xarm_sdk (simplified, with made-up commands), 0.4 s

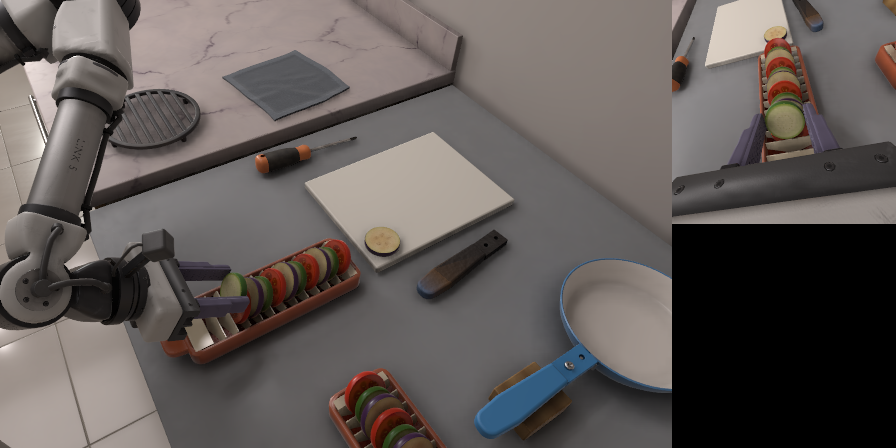R 478 -375 72, 77 -30 -57, -36 -93 0, 45. Base. Camera 258 -687 593, 55 38 -74, 60 -80 3
arm.set_servo_cartesian([478.3, -375.3, 72.3, -179.9, -55.4, -21.4])
arm.set_gripper_position(351)
base.move(0.0, 0.0, 0.0)

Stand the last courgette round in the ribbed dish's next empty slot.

arm.set_servo_cartesian([463.8, -371.1, 46.2, -179.9, -55.7, -21.9])
arm.set_gripper_position(467)
base.move(0.1, 0.0, 0.0)
